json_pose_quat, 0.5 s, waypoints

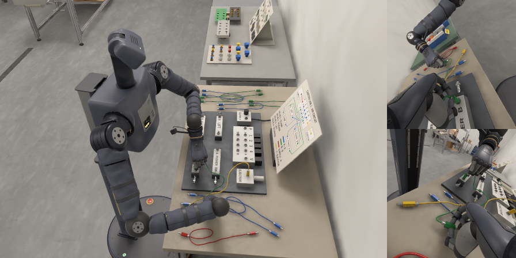R 407 -158 11, -16 -6 -99, -37 93 0, 1, tips 18 35 105, 19 58 108, 6 44 66, -10 40 59, -21 40 53. L 305 48 69, 0 -1 -100, -43 90 -1, 0, tips 17 -36 104, 19 -55 105, 7 -45 63, -10 -43 56, -22 -42 51. Base. Camera 649 -961 1250, -24 71 -66, 96 29 -4
{"right": {"position": [0.407, -0.158, 0.011], "rotation": [0.083, 0.186, -0.979, 0.016], "gripper": 0.001, "thumb": [0.018, 0.035, 0.105], "index": [0.019, 0.058, 0.108], "middle": [0.006, 0.044, 0.066], "ring": [-0.010, 0.040, 0.059], "little": [-0.021, 0.040, 0.053]}, "left": {"position": [0.305, 0.048, 0.069], "rotation": [0.000, -0.218, 0.976, -0.005], "gripper": 0.000, "thumb": [0.017, -0.036, 0.104], "index": [0.019, -0.055, 0.105], "middle": [0.007, -0.045, 0.063], "ring": [-0.010, -0.043, 0.056], "little": [-0.022, -0.042, 0.051]}, "base": [0.000, 0.000, 0.000]}

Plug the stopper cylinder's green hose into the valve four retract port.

{"right": {"position": [0.408, -0.158, 0.039], "rotation": [0.084, 0.186, -0.979, 0.016], "gripper": 0.000, "thumb": [0.018, 0.040, 0.102], "index": [0.020, 0.049, 0.103], "middle": [0.006, 0.045, 0.062], "ring": [-0.011, 0.042, 0.057], "little": [-0.021, 0.041, 0.051]}, "left": {"position": [0.304, 0.049, 0.071], "rotation": [-0.002, -0.219, 0.976, 0.002], "thumb": [0.018, -0.045, 0.102], "index": [0.020, -0.047, 0.103]}}
